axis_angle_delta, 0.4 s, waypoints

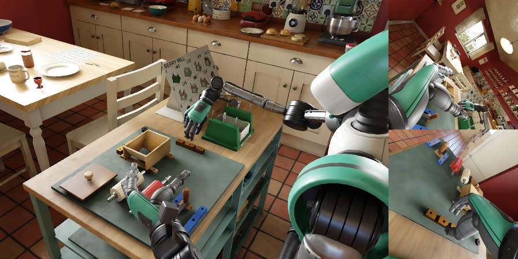R 613 -214 84, 20 1 -98, 4 100 2, 35, tips 15 21 124, 24 72 126, 6 72 126, -10 40 66, -22 39 60. L 410 280 321, 31 -95 8, -95 -30 12, 96, tips 15 12 123, 21 -106 124, 4 -106 125, -13 -107 122, -28 -104 102. Base. Camera 103 676 738, 42 -74 -52, -85 -52 5

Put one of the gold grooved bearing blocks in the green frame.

right position: 1.3 0.6 -5.6; rotation: -0.46 -0.20 0.87 2.7; gripper: 3.6; thumb: 0.0 0.0 0.0; index: 0.0 0.0 0.0; middle: 0.0 0.0 0.0; ring: 0.0 0.0 0.0; little: 0.0 0.0 -0.1
left position: 0.0 0.0 0.0
base: 0.0 0.0 0.0
